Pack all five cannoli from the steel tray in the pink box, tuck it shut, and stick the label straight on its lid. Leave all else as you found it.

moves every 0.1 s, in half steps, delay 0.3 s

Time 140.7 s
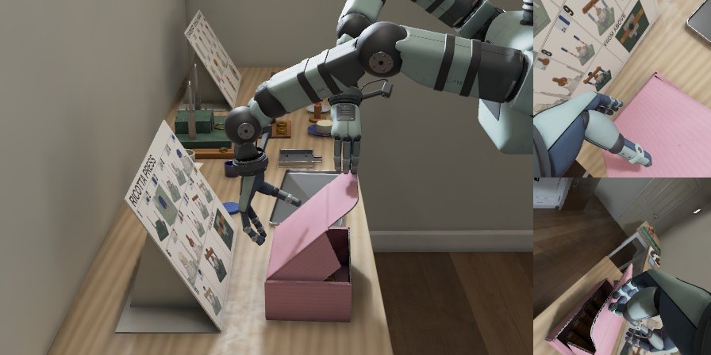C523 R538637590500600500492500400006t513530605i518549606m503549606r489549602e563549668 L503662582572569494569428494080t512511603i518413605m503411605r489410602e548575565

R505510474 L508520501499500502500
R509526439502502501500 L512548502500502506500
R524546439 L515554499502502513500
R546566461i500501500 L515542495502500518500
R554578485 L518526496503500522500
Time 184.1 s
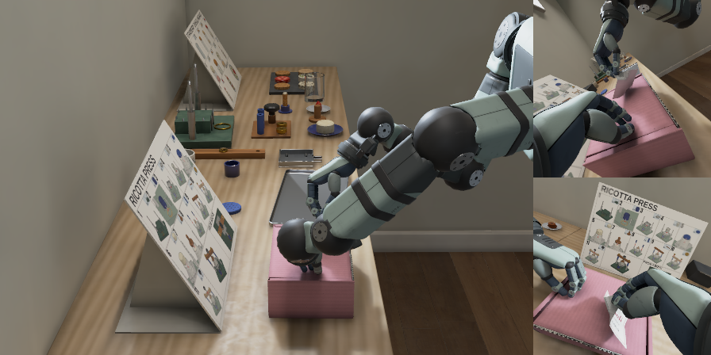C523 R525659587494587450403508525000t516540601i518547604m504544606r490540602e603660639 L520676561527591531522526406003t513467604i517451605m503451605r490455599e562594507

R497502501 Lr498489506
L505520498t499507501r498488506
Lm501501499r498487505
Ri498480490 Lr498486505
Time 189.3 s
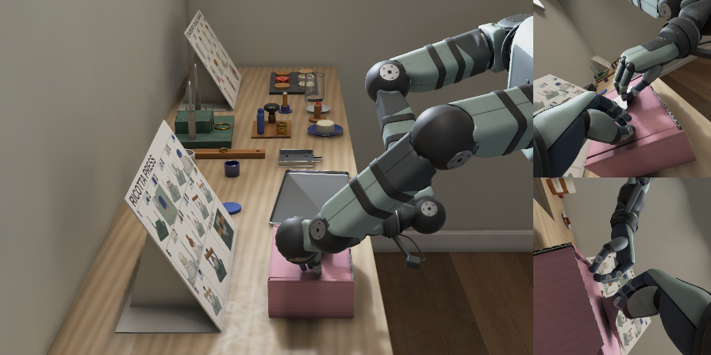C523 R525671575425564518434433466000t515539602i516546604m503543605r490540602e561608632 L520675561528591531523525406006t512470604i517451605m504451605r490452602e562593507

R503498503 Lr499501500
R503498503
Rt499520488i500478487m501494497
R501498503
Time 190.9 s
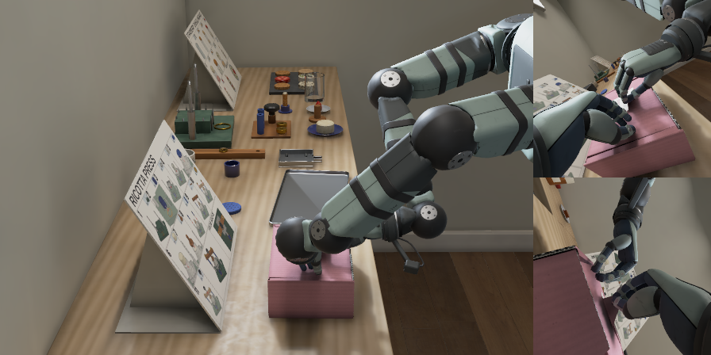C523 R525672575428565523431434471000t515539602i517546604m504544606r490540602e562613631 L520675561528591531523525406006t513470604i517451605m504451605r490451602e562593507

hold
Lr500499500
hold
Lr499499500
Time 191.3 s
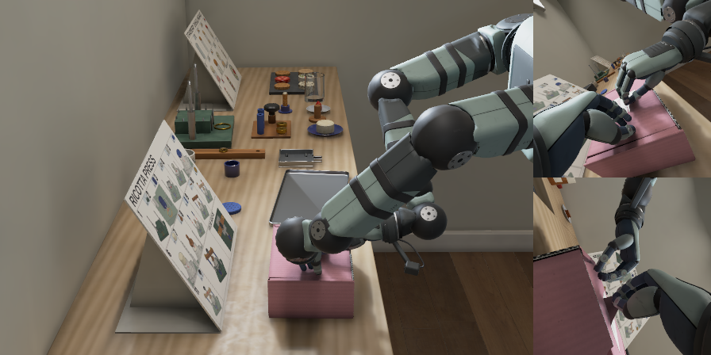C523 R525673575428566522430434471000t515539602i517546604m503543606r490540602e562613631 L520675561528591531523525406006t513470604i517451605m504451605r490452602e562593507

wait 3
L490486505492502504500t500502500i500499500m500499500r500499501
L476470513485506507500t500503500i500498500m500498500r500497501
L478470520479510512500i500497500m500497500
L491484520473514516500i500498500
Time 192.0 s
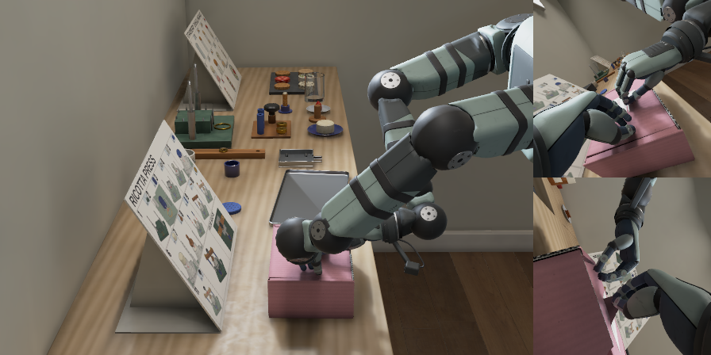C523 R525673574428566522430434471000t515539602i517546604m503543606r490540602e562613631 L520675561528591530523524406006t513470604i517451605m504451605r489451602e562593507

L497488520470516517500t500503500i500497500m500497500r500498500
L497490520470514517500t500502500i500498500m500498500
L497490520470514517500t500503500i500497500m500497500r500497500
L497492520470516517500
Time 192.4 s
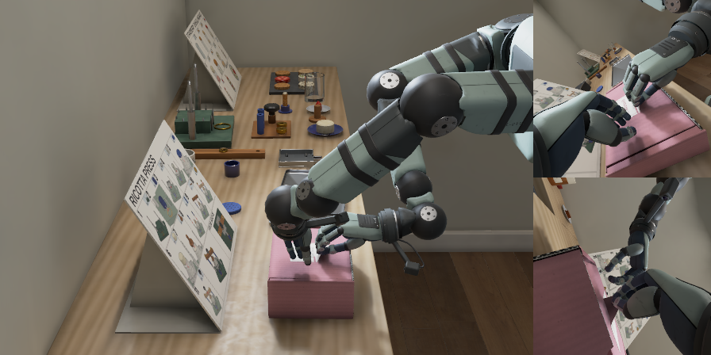C523 R524673574428566522430434471000t515539602i517546604m503543606r490540602e562613631 L515671564519598509511507401012t512473604i517448605m504448605r489448602e558580518

L497492520472516518500t500504500i500496500m500497500r500496500
L498494525472514518500t500502500i500498500m500499500r500498500
L505504544481508512500t500503500i500498500m500498500r500498500
L514516562489506507500
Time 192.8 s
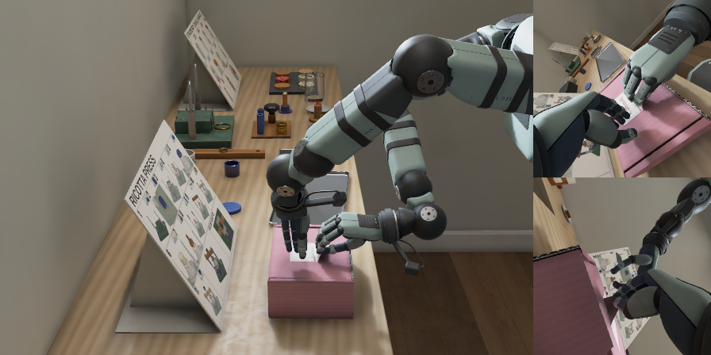C523 R524673574428566522430434471000t515539602i517546604m503543606r490540602e562613631 L513669567506599486499486401019t512476604i517445605m504445605r489444603e558570532

L515522552
L509520529
L506520513
L503518503
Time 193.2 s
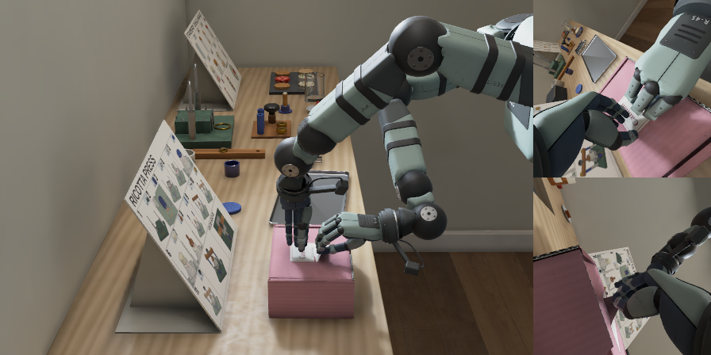C523 R525673574428566522430434471000t515539602i517546604m503543606r490540602e562613631 L515672577499597476496476403023t512479604i517443605m504443605r489442603e558569543

L502510501
hold
Li500498501m500498501
Li500497501
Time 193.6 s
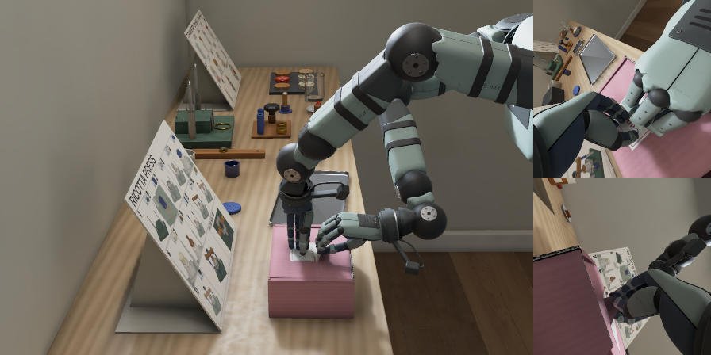C523 R525673575428566522430434471000t515539602i517546604m503543606r490540602e562613631 L515675579499597476495476403023t512479604i518444605m504444605r489442603e557572545

Rt500515493i500483491m500495498
R502498501t500505498i500494497m500498499 Li500496501m499497501
R504498499t500499500i501500500m500501500
R506498500i501501500r500501500 Li500495501
R506498500i500499500 Lm500497501
R506498500i500499500
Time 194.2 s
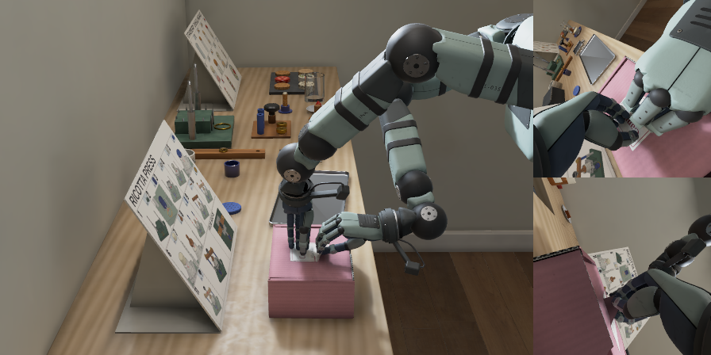C523 R525673574428566522430434471000t515538602i516547604m503544606r490540602e562613631 L515675579499597476495476403023t512479604i518444605m503443605r489442603e557572545

R508496501t499499500i500502500m500502500r500503500 Li500494501m500497501
R517496500t499497500i500505500m500505500r500505500 Lm500496501
R527496501t499497499i500504500
R534496500i500501500 Li500494501
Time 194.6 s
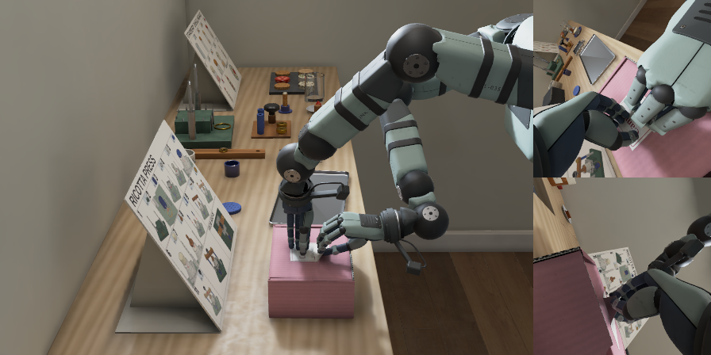C523 R526673574428566522430434471000t515536603i517547605m503544606r490541602e562613631 L515675579499597477495476403023t512479604i518444605m503443605r489442603e557572545

R538492501t499502498i500498500m501500500
R540480514500500494500t498498499i500502500m500505500r500505500 Li500494501
R540468536500500489500t498497500i500502500r500507500 Li500493502m500497502
R540454559499500485500t498492501i500506500m500507499r500508500
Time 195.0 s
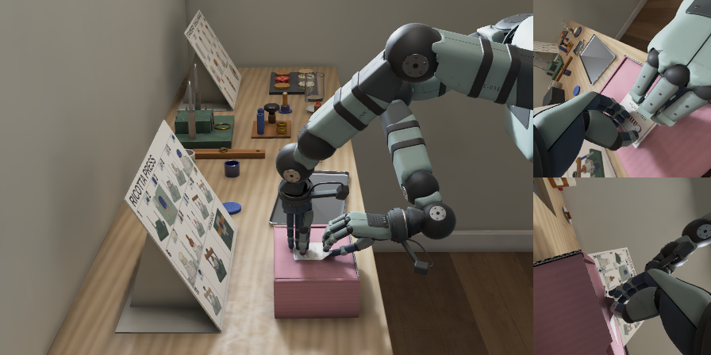C523 R530672575428566522431434471007t515530603i517551605m503549606r490546602e562613630 L515675579499597477495477403024t512479604i518444605m503442605r489442603e557572544

R539444576500502481500t499495502i500503501m500503500r500506500
R537440581501502479500t500493502i501505501m500504500r500507500
R532446575499500480500t500494501i501506500m500505500r500507500
R522466546500500487500t500495500
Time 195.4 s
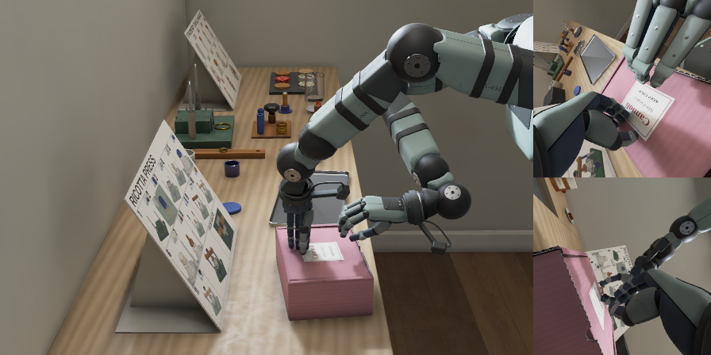C523 R540664584435572522425441471017t513526603i517554605m503555605r490553602e560610645 L515674579499597477495477403025t512479604i518443606m503441606r489442603e557572544

R508488513501500496500
hold
Li499492500m500498500
hold
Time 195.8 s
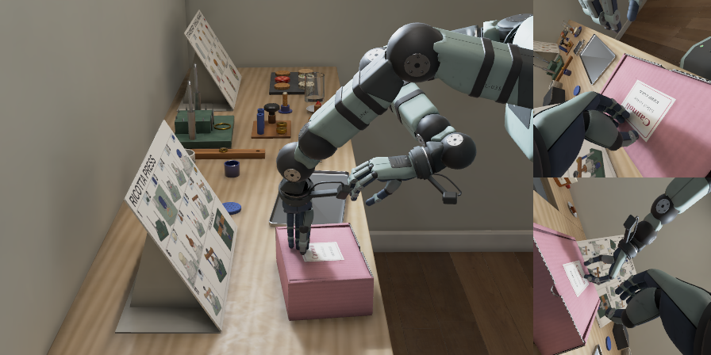C523 R546655597444580522418450471029t513519604i518560605m503560605r490561602e561608660 L515675579499597476496476403023t512479604i518444606m503442606r489442603e557572544

hold
R499502502 Li500492501
Li500492502
hold
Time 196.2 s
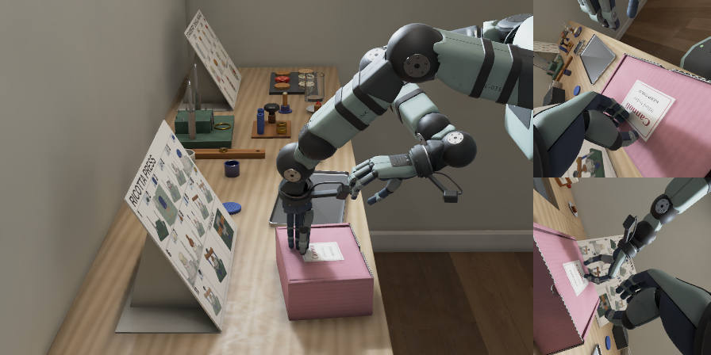C523 R545655596443579522418450471030t512518604i518561605m503560605r490561602e560608659 L515675579499597477495477403024t512479604i517443605m503442605r489442603e557572544

hold
L503494499
L506484500498496499500m500499501
R502500501 L520486516497486501500m500501500
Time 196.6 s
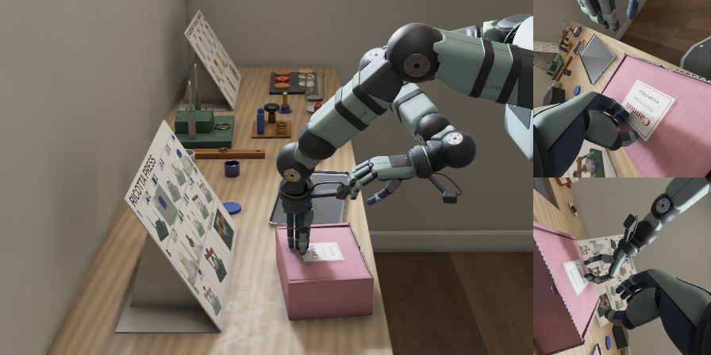C523 R545655596443579522418450471030t512518604i518561605m503560605r490561602e560608659 L515675579499597477495476403024t512479604i517443605m503442605r489442603e557572544

L533494527499478502500i500504499
L528508523500482500500i500507499
L515518512500492500500
L503516503
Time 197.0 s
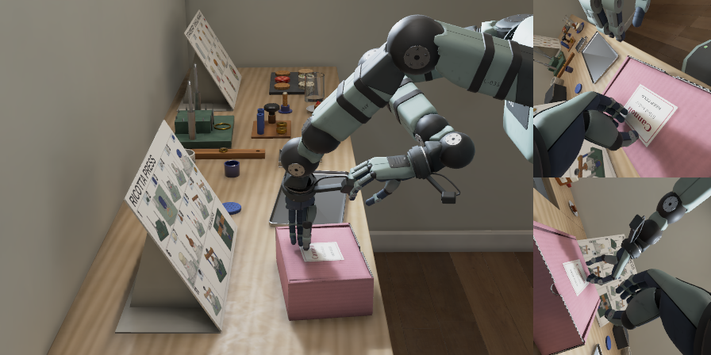C523 R545655596444580522418450471030t512518604i518561605m503560605r490561602e560608659 L518673582501597475505475403028t512479604i517436606m503441606r489442603e559567546

L499506496
L502506482
L503506469
L505506462
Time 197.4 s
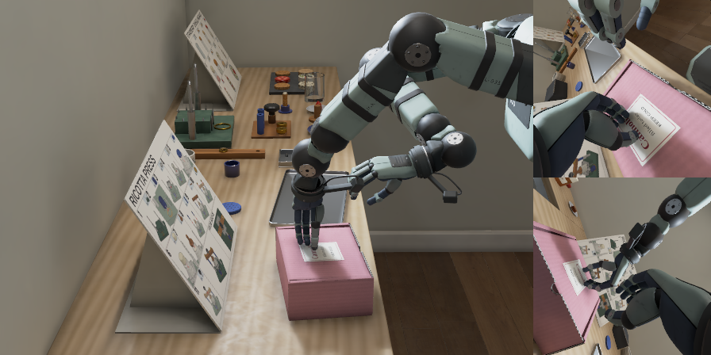C523 R545655596443579522418450471030t512518604i518561605m503560605r490561602e560608659 L520675584502597476508476403024t512480604i518443605m503443605r489442603e558568547

L508506460
L508506460
L505506462i501499500
L505506462e499504474
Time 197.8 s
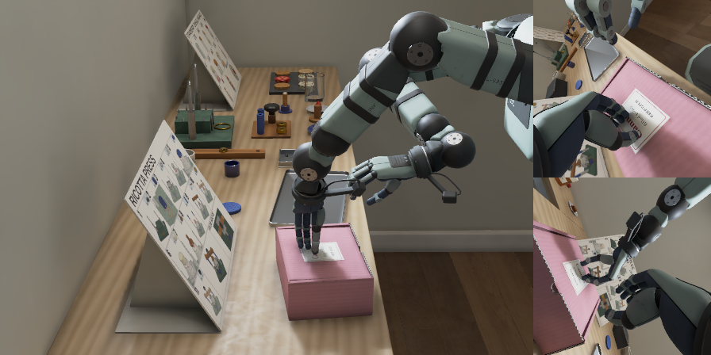C523 R545655596443579522418450471030t512518604i518561605m503560605r490561602e560608659 L521675578502597476508476403024t512480604i517443605m503442605r489442603e559567543

L507506464
L504506476i500499501
L505504487
L503492497
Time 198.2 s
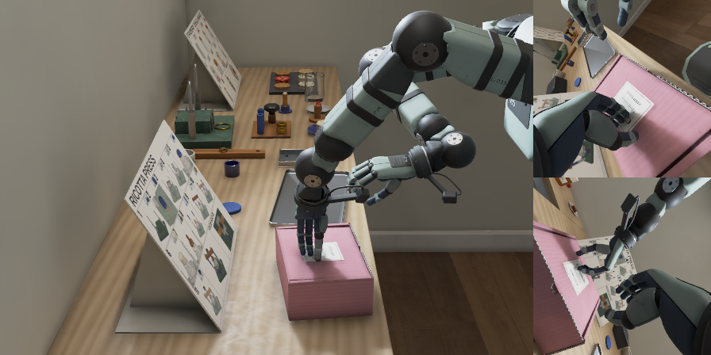C523 R545655596443579522418450471030t512518604i518561605m503560605r490561602e560608659 L521675571502597476508476403024t512479604i518442605m503443605r489442603e559566538

L505482508
L513484547i500501500
L524498576
L521512565
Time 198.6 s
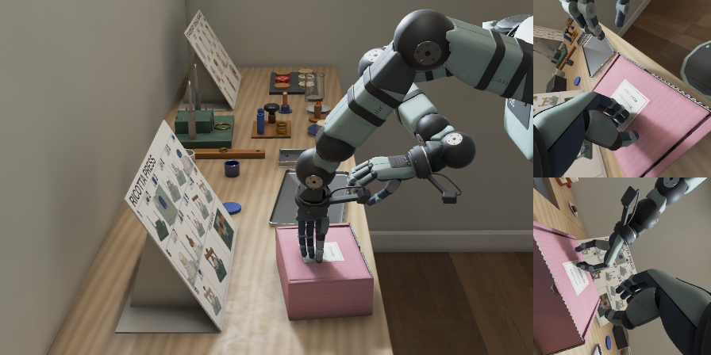C523 R545655596444580522418450471030t512518604i518561605m503560605r490561602e560608659 L522673571502597476508476403025t512479604i518441606m503442605r489442603e560564538

L511520536
L504516512
hold
L504504484i500496500
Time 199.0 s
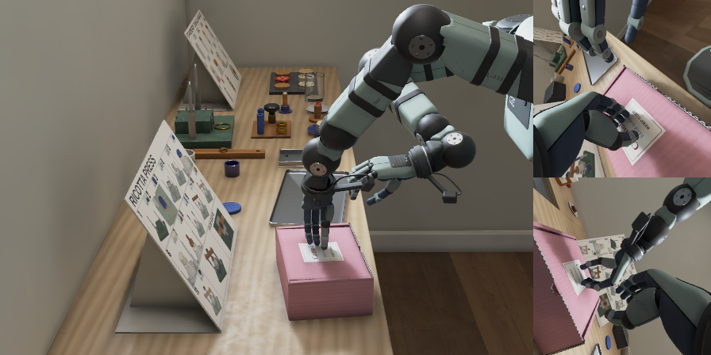C523 R545655597443579522418450471030t512518604i518561605m503560605r490561602e560608659 L525675584502597475508475403024t512479604i518444605m503443605r489442603e559566546

L504504472
L507506464i500497500
L506506460
L507506458
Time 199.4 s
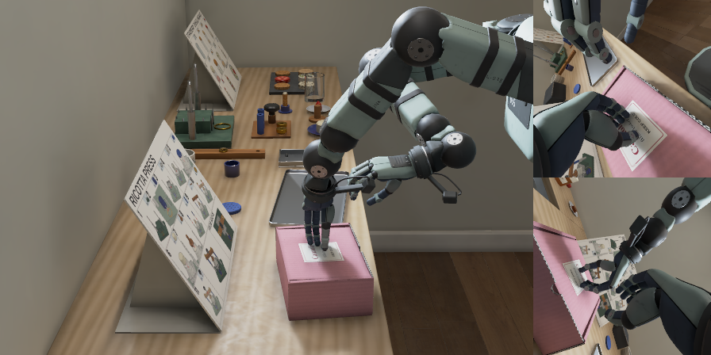C523 R545655596443579522418450471030t512518604i518561605m503560605r490561602e560608659 L525675582502597476508476403024t512479604i518443605m503443605r489442603e559565545

L506506460
L505506462i499500501
L507506464m500499500
L505506474
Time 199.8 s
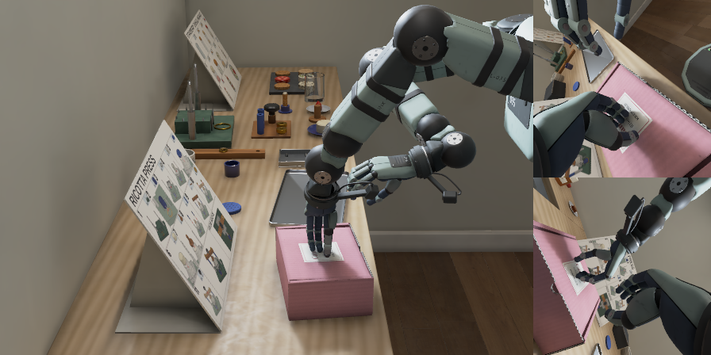C523 R545655596443579522418450471030t512518604i518561605m503560605r490561602e560608659 L526675575502597476508476403025t512479604i518441605m503442605r489442603e560564540

L504504484i500500501
L504494495m500501500
L506484506i501501500
L513484545
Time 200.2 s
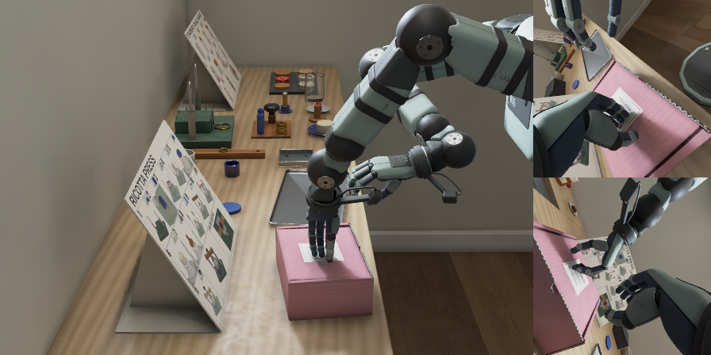C523 R545655596443579522418450471030t512518604i518561605m503560605r490561602e560608659 L526674571502597477508476403025t512479604i517441606m503442605r489442603e560563538

L522496576
L519512566
L511520536
L504516512
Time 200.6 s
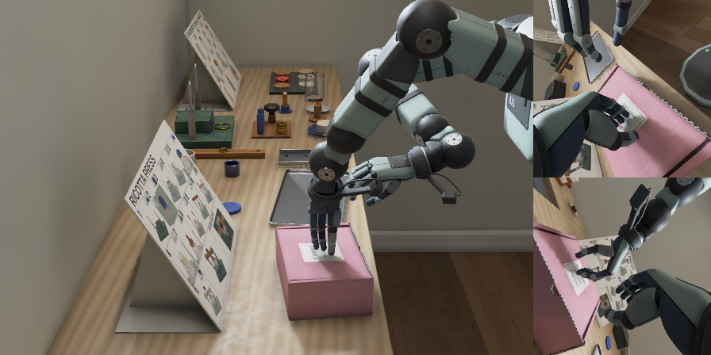C523 R545655596443579522418450471030t512518604i518561605m503560605r490561602e560608659 L529673579502597476508476403024t512479604i518442606m503443605r489442603e561562544

L503506497
L504504482m500498501
L505504470i500496501m500498501
L507506464i500497500m500498500
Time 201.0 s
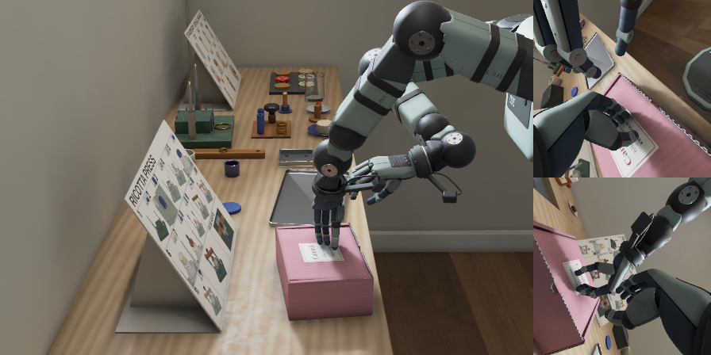C523 R545655596443579522418450471030t512518604i518561605m503560605r490561602e560608659 L530675585502597476508476403022t512479604i518445605m503444605r489442603e560564547

L505506462
L506506460
L506506460i500499501
L506506460m500500501
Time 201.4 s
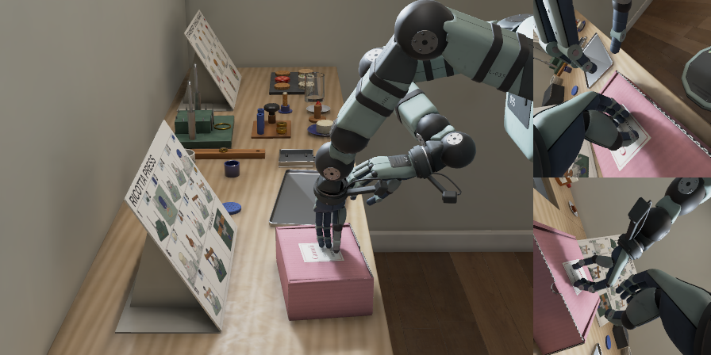C523 R545655597443579522418450471030t512518604i518561605m503560605r490561602e560608659 L531675579502597476508476403025t512479604i518442605m503442605r489442603e560563543

L507506462
L506508472m500501500
Li500501500
hold
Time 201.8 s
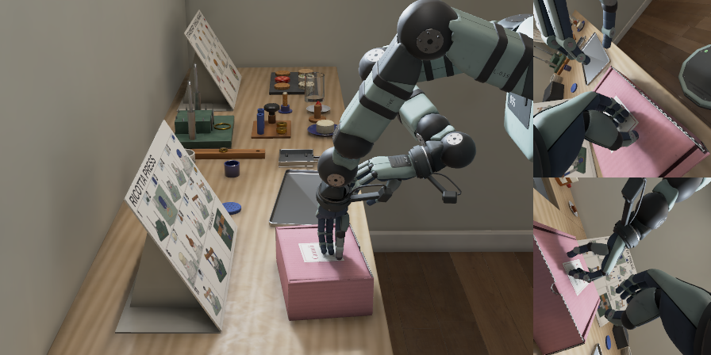C523 R545655596443579522418450471030t512518604i518561605m503560605r490561602e560608659 L531675573502597477508477403025t512479604i518441605m503442606r489442603e561562539

hold
L503480492498498499500
L504454489500498500500t501502500i500499500m500498500r500497500e517466483
L510442465509494503500t501504500i500497500m500496500r500495500
L519446435518488504500t500502500i500499500m500498500r500498500
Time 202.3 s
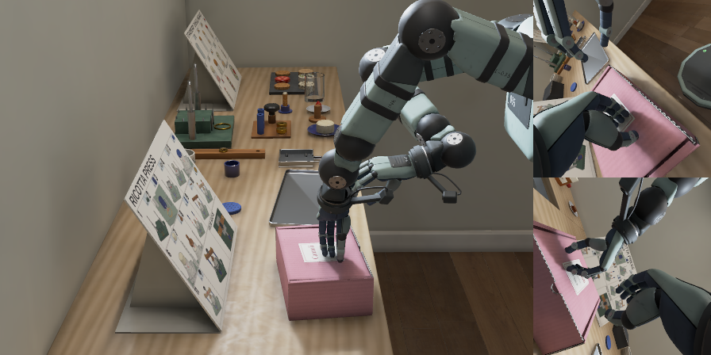C523 R545655596443579522418450471030t512518604i518561605m503560605r490561602e560608659 L532674571502597476508476403025t512479604i518441605m503442605r489442603e561560538

L522450416522484504500t500504500i500496500m500496500r500496500
L521452407524482504500t500501500i500498500m500499500r500499500
L521454407525484507500t500504500i500495500m500496500r500496500
L522454410525484507500t500501500i500499500m500499500r500499500
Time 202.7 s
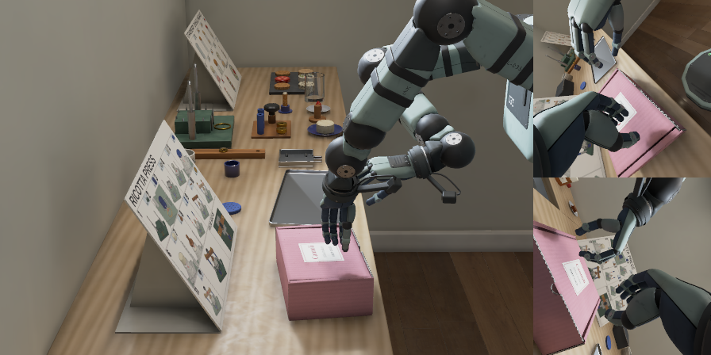C523 R545655596443580522418450471030t512518604i518561605m503560605r490561602e560608659 L534663562501599485515485402030t513482604i518440605m503439605r489439603e569551522

L524452411524482504500t500504500i500496500m500496500r500496500
L523456417522484504500t500507500i500494500m500493500r500493500
L516474450514490503500t500510500i500491500m500490500r500490500
Lt500509500i500491500m500491500r500491499
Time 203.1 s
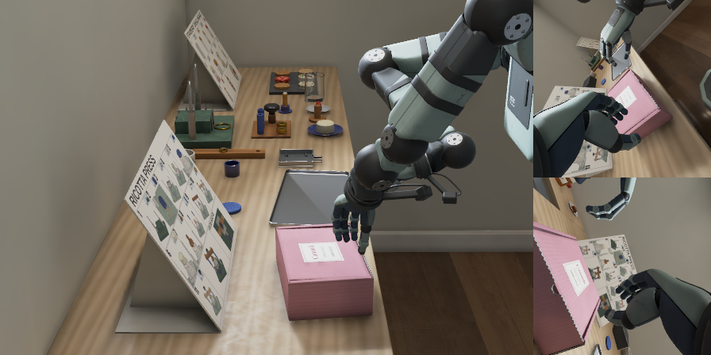C523 R545655596443579522418450471030t512518604i518561605m503560605r490561602e560608659 L537654544498600502527503404036t513485604i518436605m503436605r489436603e580549504

Lt500506500
hold
hold
hold
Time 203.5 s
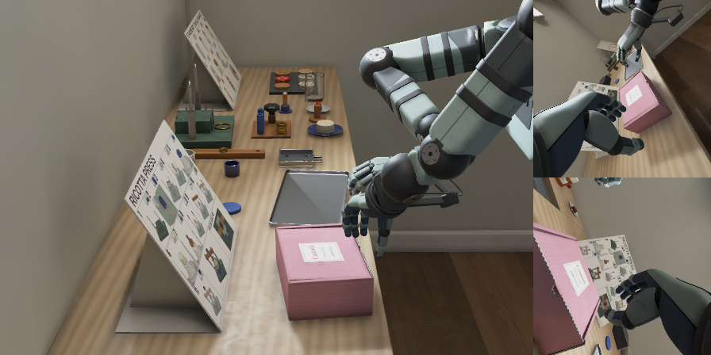C523 R545655596443579522418450471030t512518604i518561605m503560605r490561602e560608660 L540648533495599513534514407057t512495604i518426606m503425606r489425602e590549493

L506498500
L506498500
hold
hold
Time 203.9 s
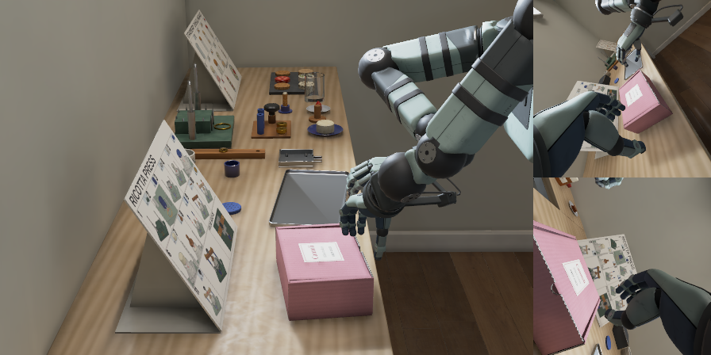C523 R545655596443579522418450471030t512518604i518561605m503560605r490561602e560608659 L540648533495599513534514407060t512497604i518424605m503424605r489424602e590548493

hold
hold
hold
hold
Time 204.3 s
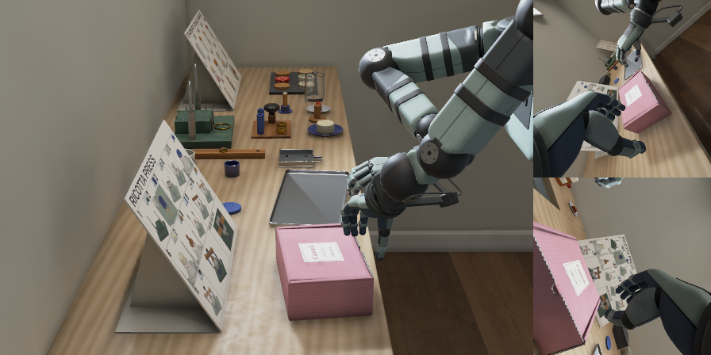C523 R545655596444579522418450471030t512518604i518561605m503560605r490561602e560608659 L540648533495599513534514407060t512497604i518424605m503424605r489424602e590548493

hold
hold
hold
hold
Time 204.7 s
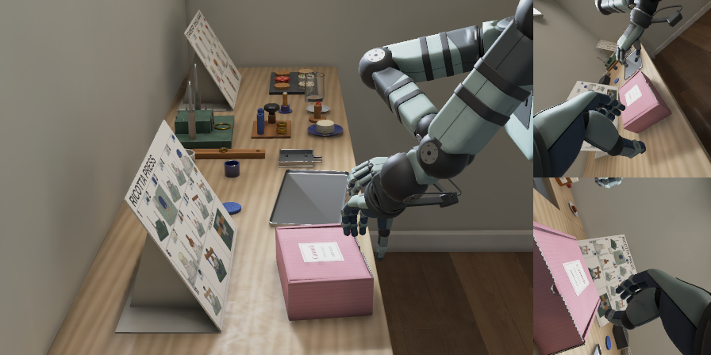C523 R545655596443579522418450471030t512518604i518561605m503560605r490561602e560608659 L540648533495599513534514407060t512497604i518424605m503424605r489424602e590548493

hold
hold
hold
